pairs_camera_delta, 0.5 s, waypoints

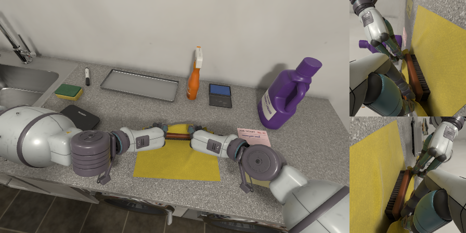R 96 60 600, 0 -23 97, -98 -17 -5, 0, tips 20 48 153, 29 66 156, 6 64 154. L -77 49 594, 0 -23 97, -100 3 0, 0, tips 21 -47 153, 30 -66 155, 6 -63 153. Base. Camera 1473, 7 -61 -79

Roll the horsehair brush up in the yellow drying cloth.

R: position x=+21 y=+64 z=-61 rotation rx=-30.7 ry=-2.5 rz=-0.8 grip=+37 thumb thumb_x=+1 thumb_y=-19 thumb_z=+0 index index_x=+1 index_y=+20 index_z=-1 middle middle_x=-1 middle_y=+23 middle_z=+1 | L: position x=-16 y=+61 z=-60 rotation rx=-30.4 ry=-2.6 rz=-0.2 grip=+37 thumb thumb_x=+1 thumb_y=+17 thumb_z=+0 index index_x=+0 index_y=-21 index_z=-1 middle middle_x=+0 middle_y=-23 middle_z=+2 | base forward=+0 left=+0 turn_left=+0.0
